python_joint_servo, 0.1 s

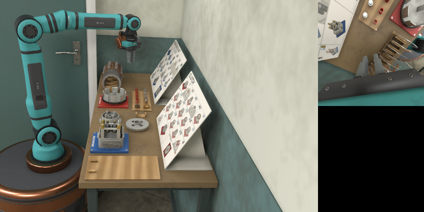R joints -15 -8 102 0 86 -111, 554 129 164, 0 0 -100, -81 -58 0, 18. Camera 265 -1710 776, 23 87 -44, 97 -22 7
arm.servo_j([-0.259, -0.147, 1.782, -0.006, 1.504, -1.933])
arm.gripper.move(0.018)

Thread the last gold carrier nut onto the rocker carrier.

arm.servo_j([-0.342, -0.094, 1.734, -0.005, 1.497, -2.309])
